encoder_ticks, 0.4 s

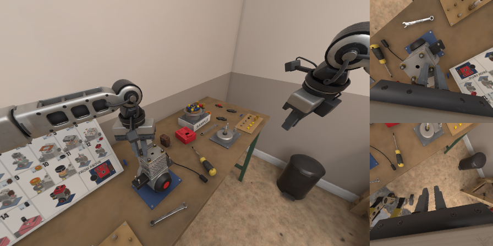R joints 131 76 -113 116 -89 92 18, 410 -362 317, 28 -11 -95, 32 -93 20, 15. L joints 88 23 -86 85 -92 93 56, 484 79 197, -1 0 -100, 9 100 0, 15. Torso joints 447. Base. Camera 128 -14 540, 82 -13 -55, -16 -99 0
3544,2910,760,3372,1036,3099,2253,15,3044,2314,1074,3017,1000,3110,2687,15,447,0,0,2048

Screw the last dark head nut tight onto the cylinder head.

3544,2910,760,3372,1036,3099,2253,15,3037,2309,1084,3014,992,3112,3181,15,447,0,0,2048
